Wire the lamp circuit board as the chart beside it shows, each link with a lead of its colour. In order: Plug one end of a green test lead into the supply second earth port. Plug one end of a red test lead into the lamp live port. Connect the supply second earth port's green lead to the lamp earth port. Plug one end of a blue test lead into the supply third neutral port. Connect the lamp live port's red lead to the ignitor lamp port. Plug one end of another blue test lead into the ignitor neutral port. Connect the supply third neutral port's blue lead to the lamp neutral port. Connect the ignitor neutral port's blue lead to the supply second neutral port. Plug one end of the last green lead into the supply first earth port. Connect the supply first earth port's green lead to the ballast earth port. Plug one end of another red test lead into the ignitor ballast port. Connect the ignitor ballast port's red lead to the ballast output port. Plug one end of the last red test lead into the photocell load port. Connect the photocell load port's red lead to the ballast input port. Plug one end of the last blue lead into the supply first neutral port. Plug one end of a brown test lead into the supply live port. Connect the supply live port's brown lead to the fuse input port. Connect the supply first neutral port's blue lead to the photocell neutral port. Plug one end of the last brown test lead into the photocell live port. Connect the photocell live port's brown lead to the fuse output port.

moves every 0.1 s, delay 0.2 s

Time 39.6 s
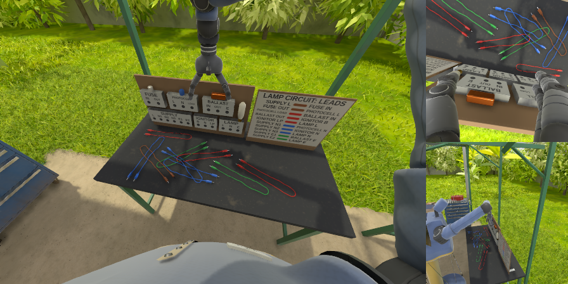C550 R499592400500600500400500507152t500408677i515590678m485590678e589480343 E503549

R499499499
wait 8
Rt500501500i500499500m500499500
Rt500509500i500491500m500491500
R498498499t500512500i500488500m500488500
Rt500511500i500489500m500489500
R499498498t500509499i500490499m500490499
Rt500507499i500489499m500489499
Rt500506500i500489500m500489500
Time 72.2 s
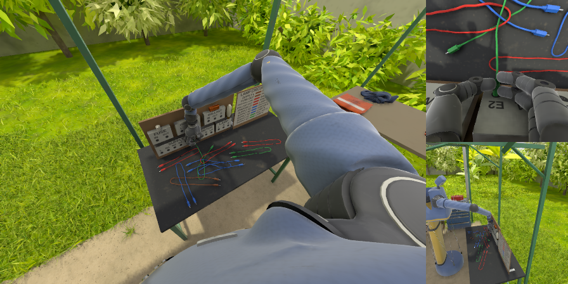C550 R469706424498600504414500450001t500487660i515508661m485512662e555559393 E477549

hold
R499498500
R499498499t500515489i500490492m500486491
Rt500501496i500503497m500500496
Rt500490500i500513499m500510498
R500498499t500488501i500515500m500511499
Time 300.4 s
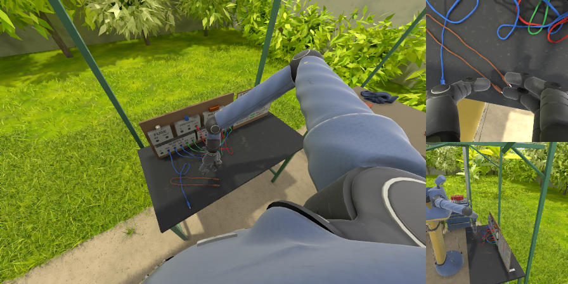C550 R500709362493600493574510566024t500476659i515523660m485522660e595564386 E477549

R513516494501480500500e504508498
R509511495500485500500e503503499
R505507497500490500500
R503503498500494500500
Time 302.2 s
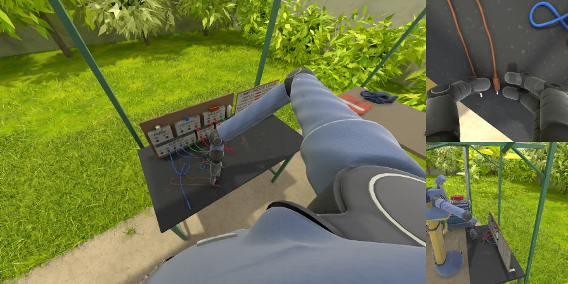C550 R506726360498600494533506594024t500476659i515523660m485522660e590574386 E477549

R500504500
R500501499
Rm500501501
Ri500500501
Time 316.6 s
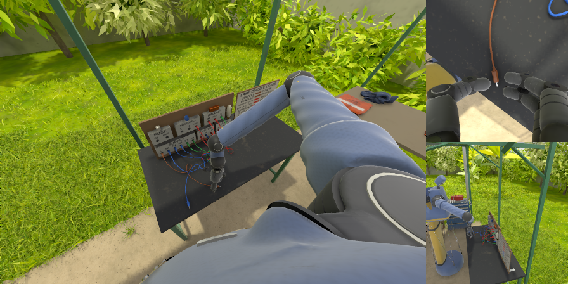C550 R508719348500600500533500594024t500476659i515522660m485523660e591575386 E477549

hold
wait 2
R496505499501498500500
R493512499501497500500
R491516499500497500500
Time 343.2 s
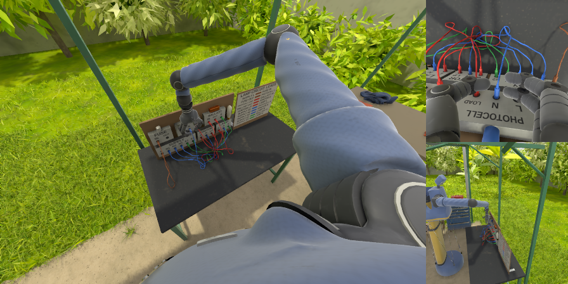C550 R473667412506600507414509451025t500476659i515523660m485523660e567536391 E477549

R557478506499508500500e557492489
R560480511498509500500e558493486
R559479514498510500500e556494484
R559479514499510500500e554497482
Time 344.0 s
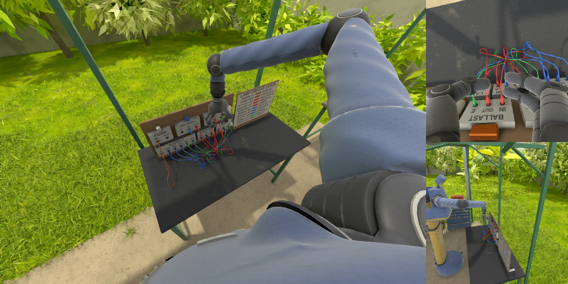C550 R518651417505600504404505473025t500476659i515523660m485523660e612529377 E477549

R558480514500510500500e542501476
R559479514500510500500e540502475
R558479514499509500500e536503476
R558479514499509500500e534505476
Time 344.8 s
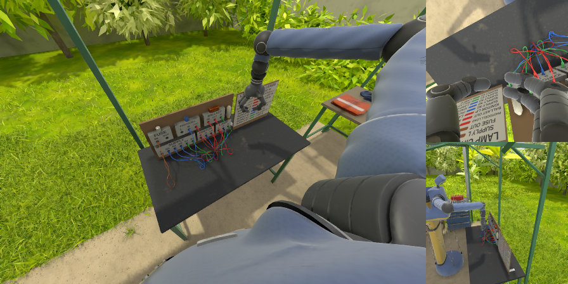C550 R568635429502600501400502500024t500476659i515523660m485523660e645530355 E477549

R557479513500509500500e516488481
R553480512500509500500e512486484
R546483511500508499500e508488488
R539484509501507499500e505490492
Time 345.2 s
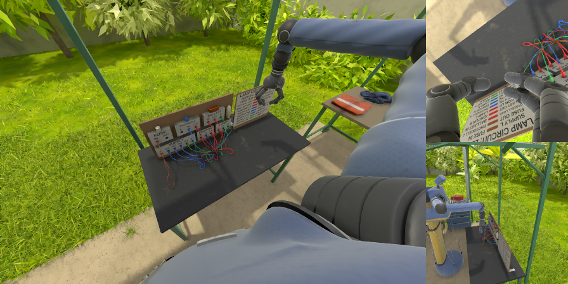C550 R592627435500600500401500513024t500476659i515523660m485523660e652526346 E477549

R531487507501505499500e503492494
R523490504500504499500e501494497
R514493502e499495499
R507495501500501499500
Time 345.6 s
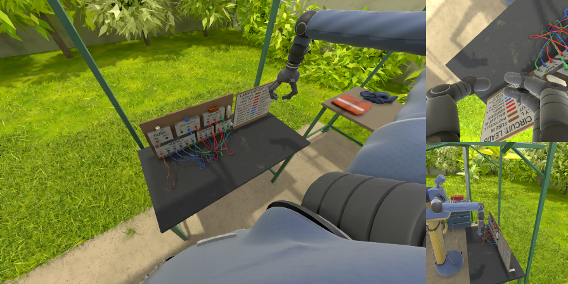C550 R607622439500600500402500522024t500476659i515523660m485523660e655523342 E477549

R502497500
hold
hold
hold
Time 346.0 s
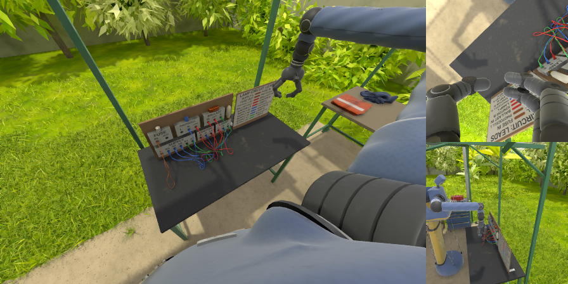C550 R611621440500600500403500523024t500476659i515523660m485523660e655522342 E477549

hold
hold
R498498497
hold
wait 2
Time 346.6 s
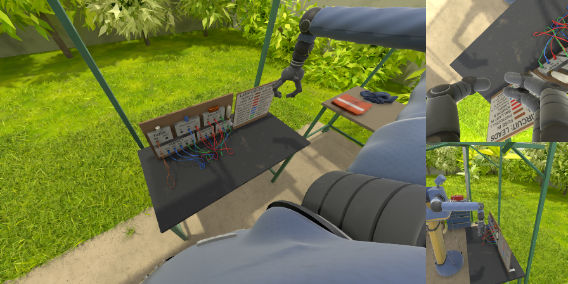C550 R610621440500600500403500523024t500476659i515523660m485523660e655522342 E477549

B500500503
B500500511
B500500523
B500500535
R498498499500500500500 B500500547
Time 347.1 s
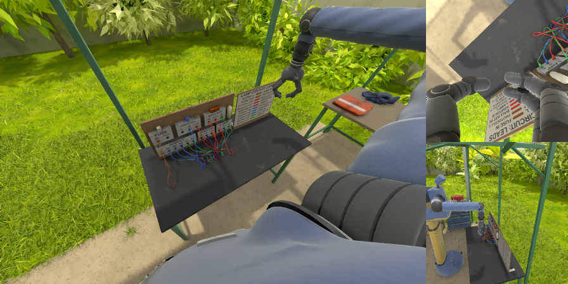C550 R610621440500600500403500523024t500476659i515523660m485523660e653522344 E477549

R498498499 B500500557
B500500565
B500500572
B500500577
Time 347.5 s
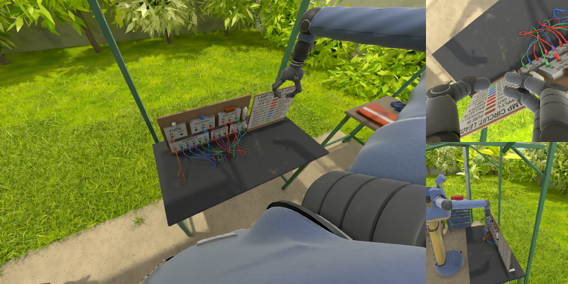C550 R610621440500600500403500523024t500476659i515523660m485523660e651522346 E477549

B500500580
B500500582
B500500580
B500500577
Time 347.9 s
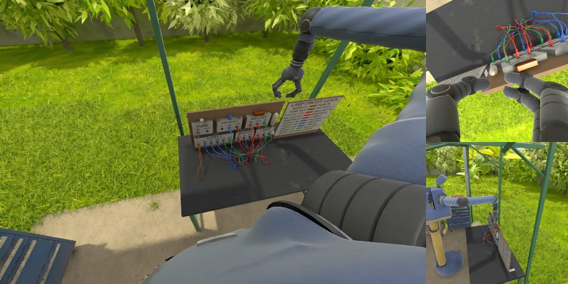C550 R610621440500600500403500523024t500476659i515523660m485523660e651522346 E477549

B500500572
B500500564
B500500554
B500500545
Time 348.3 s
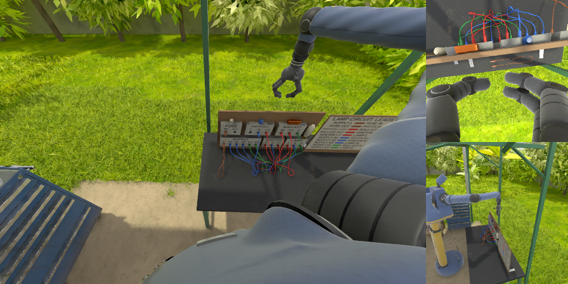C550 R610621439500600500403500523024t500476659i515523660m485523660e652522344 E477549

B500500534
R500498498 B500500521
hold
hold
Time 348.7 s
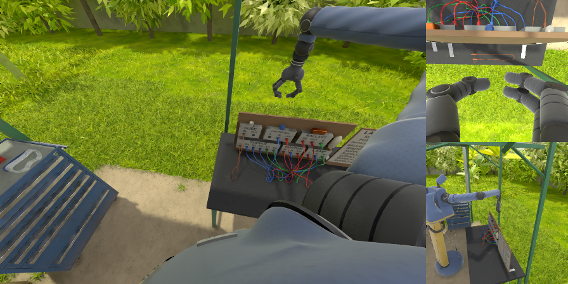C550 R611621439500600500403500523024t500476659i515523660m485523660e655522342 E477549

hold
hold
hold
R499499499500501500500
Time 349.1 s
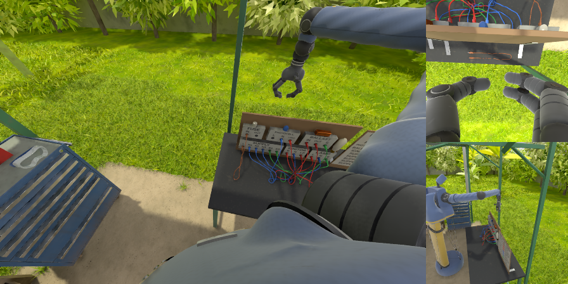C550 R610621440500600500403500523024t500476659i515523660m485523660e655522342 E477549

R504500498500504500500
R511503497500509499500
R520507497500516499500e503504498
R528510498500523499500e504505497
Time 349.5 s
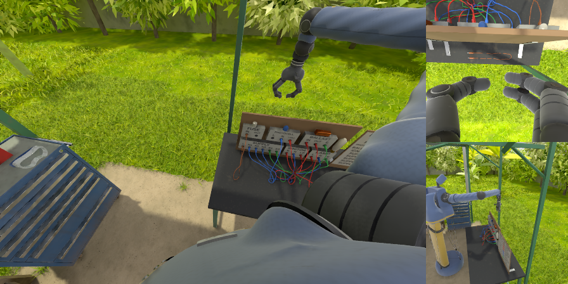C550 R612621440500600500404500527024t500476659i515523660m485523660e656523341 E477549

R537514498499530498500e504509498
R545518497499537498500e505512498
R549520498499540498500e504511499
R551520498498541498500e502512501
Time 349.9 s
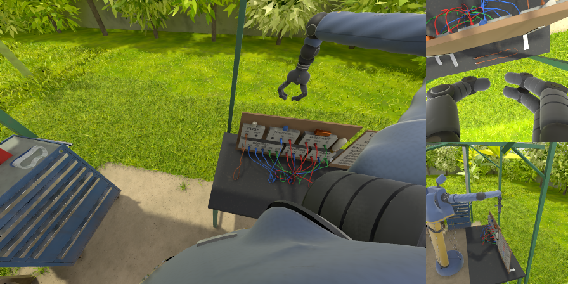C550 R625627439502600498420503559024t500476659i515523660m485523660e658526339 E477549

R550520497498541498500e500513504
R550521497498541498500e498512506
R548523497498539499500e497512507
R545527496498537499500e495512509
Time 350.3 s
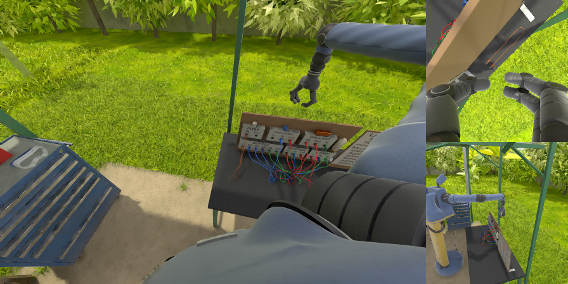C550 R646636438502600493467507594024t500476659i515523660m485523660e660531338 E477549

R535535496499529499500e493513512
R524543496499520499500
R512548496500511499500
R504551496
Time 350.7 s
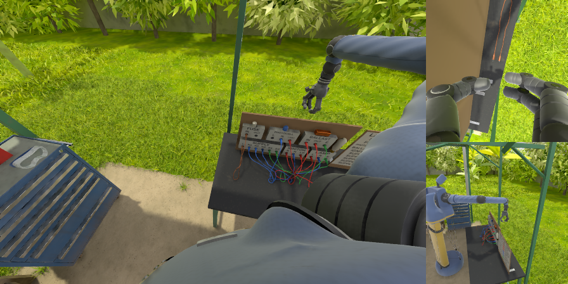C550 R663650438498599490515511598024t500476659i515523660m485523660e659536341 E477549

R500552495501501500500
R499553495e490518514
R498552495e486517517
R497551496e485518518
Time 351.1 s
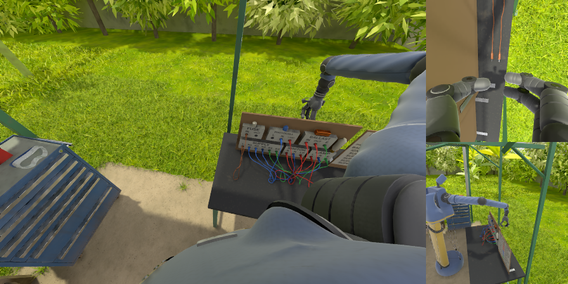C550 R666672436498599489522511597024t500476659i515523660m485523660e656544345 E477549

R497548496
R497544496
R497535496
R498527496e492524509
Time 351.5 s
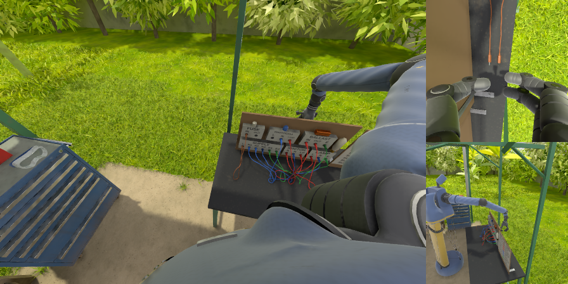C550 R665693435498599489522511597024t500476659i515523660m485523660e652551350 E477549

R498516497e494520505
R499508497e495515505
Re495509505
hold
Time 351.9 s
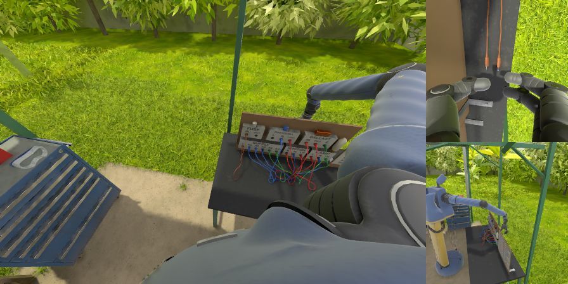C550 R665704435498599489522511597024t500476659i515523660m485523660e651557351 E477549

hold
hold
hold
hold
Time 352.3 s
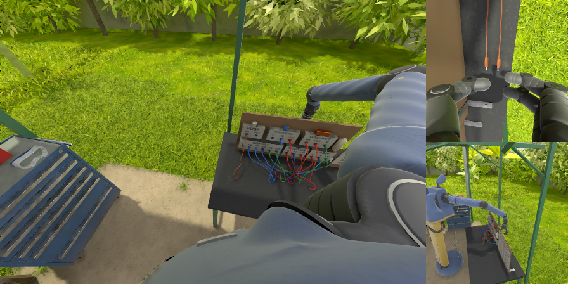C550 R665705435498599490522510597024t500476659i515523660m485523660e651557351 E477549

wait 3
R496504499e492513507
R493513499e490519509
R488526498
R485533499500499500500
R484534499e482532513
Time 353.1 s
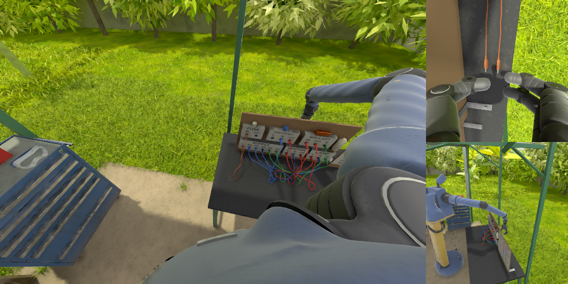C550 R663709435498599490522511597024t500476659i515523660m485523660e649562352 E477549

R485533499e485536507
R492527497
R496520497
R499514498
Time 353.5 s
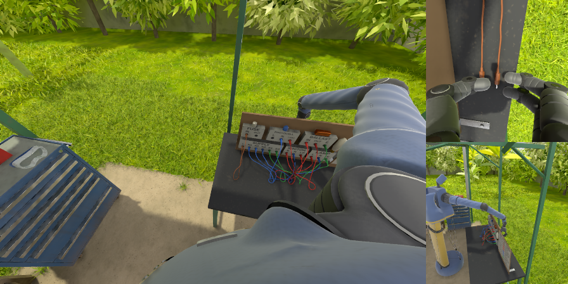C550 R658723435498599489521511597024t500476659i515523660m485523660e645572355 E477549

R499511499
R499506499
hold
hold
